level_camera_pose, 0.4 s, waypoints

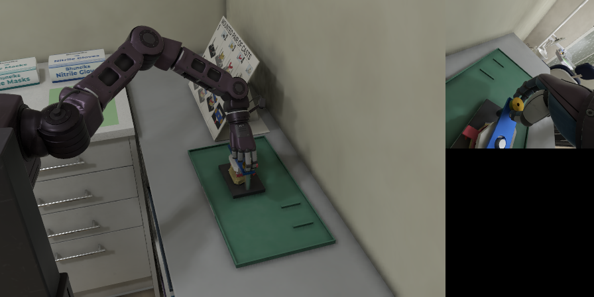R 45 797 1069, 1 100 -1, 21 -1 -98, 21, tips 12 22 104, 21 55 105, 4 56 105, -8 36 47, -18 35 43. Base. Camera 903, -2 57 82, 100 3 0
R511699517501600499521499402021t500500500i500500500m500500500r500500500l500500500 B500500500

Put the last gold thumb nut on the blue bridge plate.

R511699517500600500578499438036t501493500i499508500m501507500r500500503l500500502
